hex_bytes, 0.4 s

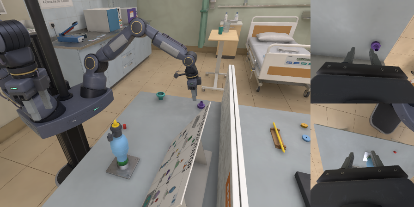R -366 299 453, 0 100 0, 4 0 100, 53. L 214 513 881, 19 98 -6, 28 0 96, 44. Base. Camera 625, -2 53 85, 100 3 0

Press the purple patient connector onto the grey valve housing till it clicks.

7FE8047FF8008008008586DEAE49D881A80985899D800800800
